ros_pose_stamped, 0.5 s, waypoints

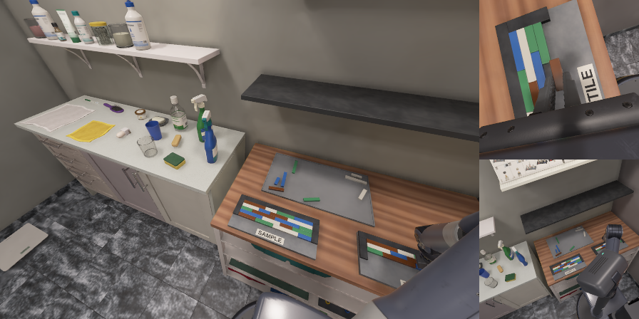R 413 -328 869, 1 -53 -85, -100 -2 0, 15. Base. Camera 17 186 1535, 67 29 -68, 40 -92 0
pose: {position: {x: 0.4131, y: -0.3284, z: 0.8688}, orientation: {x: 0.686, y: -0.673, z: 0.198, w: 0.192}}
gripper: {position: 0.0147}
base: {forward: 0.0000, left: 0.0000, turn_left: 0.000}

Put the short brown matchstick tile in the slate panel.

pose: {position: {x: 0.4141, y: -0.3263, z: 0.8628}, orientation: {x: 0.687, y: -0.673, z: 0.198, w: 0.192}}
gripper: {position: 0.0000}
base: {forward: 0.0000, left: -0.0001, turn_left: 0.000}
